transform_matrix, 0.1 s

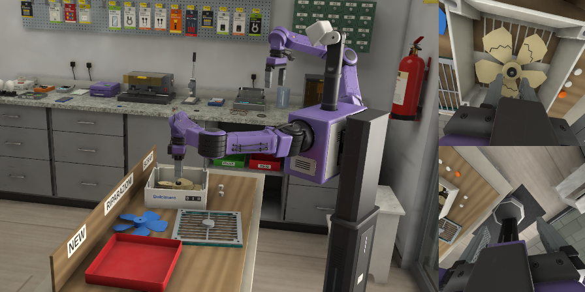R 408 -119 450, 0 0 -100, 0 -100 0, 94. L 506 379 123, 0 0 -100, 64 -77 0, 36. Base. Camera -708 1564 787, 62 -73 -31, -75 -66 5
right matrix: 1.000 0.000 0.000 0.408 0.000 -1.000 -0.001 -0.119 0.000 0.001 -1.000 0.450; gripper: 0.094
left matrix: 0.765 0.644 0.001 0.506 0.644 -0.765 -0.001 0.379 0.000 0.001 -1.000 0.123; gripper: 0.036
base: 0.000 0.000 0.000

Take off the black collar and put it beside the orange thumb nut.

left matrix: 0.765 0.644 0.001 0.505 0.644 -0.765 -0.001 0.379 0.000 0.001 -1.000 0.104; gripper: 0.035
